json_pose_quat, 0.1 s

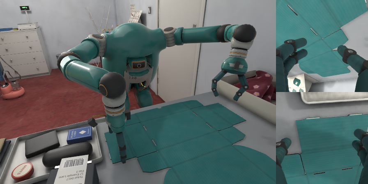R 632 -266 822, -13 0 -99, -99 1 13, 116, tips 0 -67 146, 12 66 147, -12 66 147. L 634 188 910, 17 -30 -94, 67 74 -12, 56, tips 0 38 145, 12 -35 146, -12 -35 146. Base. Camera 1069 -334 1238, -84 29 -46, 34 94 -4
{"right": {"position": [0.632, -0.266, 0.822], "rotation": [0.049, 0.702, -0.709, -0.045], "gripper": 0.116, "thumb": [0.000, -0.067, 0.146], "index": [0.012, 0.066, 0.147], "middle": [-0.012, 0.066, 0.147]}, "left": {"position": [0.634, 0.188, 0.910], "rotation": [0.132, 0.346, 0.922, -0.112], "gripper": 0.056, "thumb": [0.000, 0.038, 0.145], "index": [0.012, -0.035, 0.146], "middle": [-0.012, -0.035, 0.146]}, "base": [0.000, 0.000, 0.000]}

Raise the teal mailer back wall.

{"right": {"position": [0.632, -0.266, 0.821]}, "left": {"position": [0.663, 0.206, 0.895], "rotation": [0.128, 0.181, 0.964, -0.150], "gripper": 0.060, "thumb": [0.000, 0.039, 0.146], "index": [0.012, -0.038, 0.146], "middle": [-0.012, -0.038, 0.146]}}
